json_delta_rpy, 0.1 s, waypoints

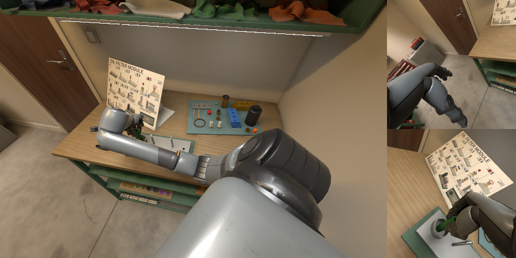R 597 -209 107, -1 -5 -100, 72 -70 3, 9, tips 17 32 123, 24 56 124, 6 60 124, -14 43 56. L 543 272 254, 0 0 -100, -100 0 0, 96, tips 17 13 122, 29 -106 123, 6 -107 125, -18 -107 121. Base. Head -48 48. Camera 104 -59 623, 45 -50 -74, -74 -67 0

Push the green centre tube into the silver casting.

{"right": {"position": {"x": -0.2, "y": 0.2, "z": 2.9}, "rotation": {"roll": 0.1, "pitch": 0.1, "yaw": 0.0}, "grip": 0.15, "thumb": {"thumb_x": 0.1, "thumb_y": -3.1, "thumb_z": 0.3}, "index": {"index_x": 0.1, "index_y": 3.0, "index_z": 0.1}, "middle": {"middle_x": 0.0, "middle_y": 3.0, "middle_z": 0.4}, "ring": {"ring_x": 0.2, "ring_y": -0.7, "ring_z": 0.5}}, "left": {"position": {"x": -1.9, "y": -0.2, "z": -0.9}, "rotation": {"roll": 0.0, "pitch": -0.1, "yaw": 0.0}}, "base": {"forward": 0.0, "left": 0.0, "turn_left": -0.1}, "head": {"pan": 0.4, "tilt": 0.0}}
